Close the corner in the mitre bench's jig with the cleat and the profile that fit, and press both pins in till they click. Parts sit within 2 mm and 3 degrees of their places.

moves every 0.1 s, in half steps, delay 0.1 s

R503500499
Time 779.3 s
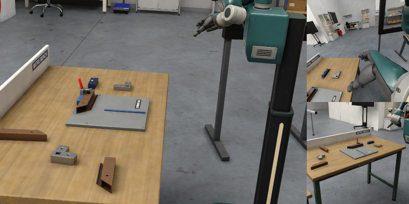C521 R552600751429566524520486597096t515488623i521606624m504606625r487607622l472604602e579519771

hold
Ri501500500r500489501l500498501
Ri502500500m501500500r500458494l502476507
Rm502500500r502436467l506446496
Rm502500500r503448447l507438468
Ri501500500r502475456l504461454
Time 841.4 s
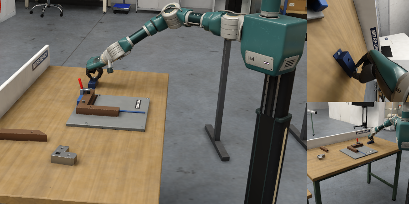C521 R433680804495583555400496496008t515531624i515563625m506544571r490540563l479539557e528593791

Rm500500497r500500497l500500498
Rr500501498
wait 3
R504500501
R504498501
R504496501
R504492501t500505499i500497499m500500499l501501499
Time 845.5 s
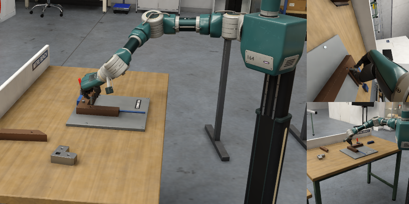C521 R442668702498583556400500496003t516534624i516557625m507545562r490543556l478542551e504595744

hold
hold
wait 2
R501502498503500499500
R501508496
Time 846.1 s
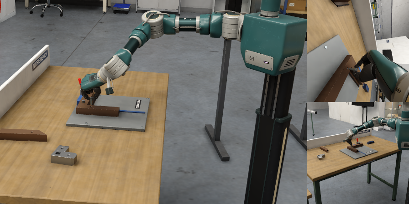C521 R442668702497583556400500496003t516534624i516557625m507545562r490543556l478542551e504595744

R502510497503500499500
R503508499
R503506499
R503506499
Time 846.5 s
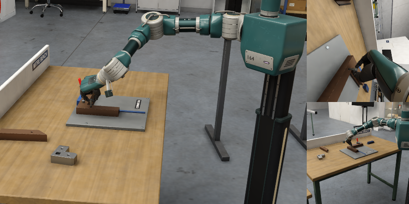C521 R441671702498582557400500496003t516534624i516557625m507545562r490543556l478542551e504596742

hold
hold
hold
hold
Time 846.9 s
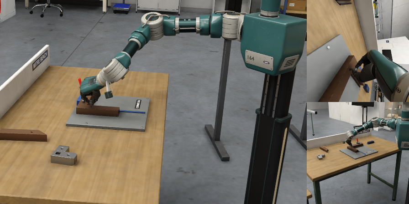C521 R441671702498582557400500496003t516534624i516557625m507545562r490543556l478542551e504596742

hold
R504502501
R504504501t501505498i501494498
Rt500502500i500498500
Rt500499500i500501500
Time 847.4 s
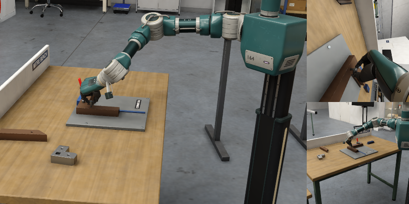C521 R441672702498582557400500496003t516533624i516557625m507545562r490543556l478542551e504596742

R503498499t500499500i500501500
Rt500498500i500502500
Rt500498500i499502500
Rt500497500i499503500
Rt500498500i499504500m500499503r500499502l500499502
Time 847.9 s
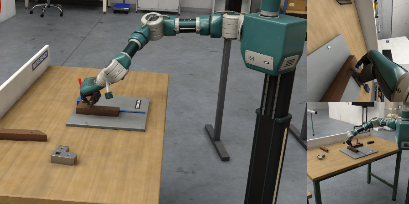C521 R441672702498582557400500496007t515531624i516560625m507545562r490543556l478542551e504597742

Ri500504500m500499504r500499504l500499503
Rt500499500i500503500m500499508r501497505l501498505
R503494499m500500505r500499506l501499503
R504480501m500500503r500500504l501498504
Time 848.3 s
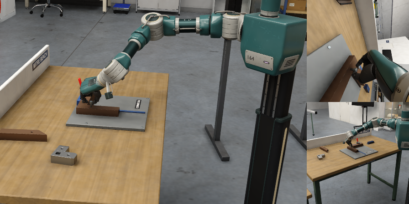C521 R441672702498582557400500496010t515529624i515564625m507544566r490541559l478541554e504597742

R511468502m500500502r500501504
R524478504497500501500r500500502l501499503
R533496505m500500502r500500502l500500502
R527514504m500500502r500499501
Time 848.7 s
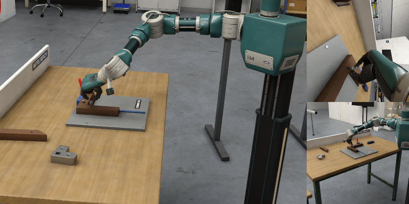C521 R443668702498583556400500496011t515529624i515565625m507543570r490541565l479539558e504595744

R513522502m500500502
R504526501m499500502
R503528499m499500502
R503528499
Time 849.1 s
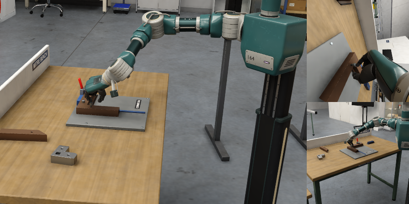C521 R446671702497583556400499496011t515529624i515565625m507543572r490540566l478539559e505596745

R504532501
R504526501
Ri500501501
hold
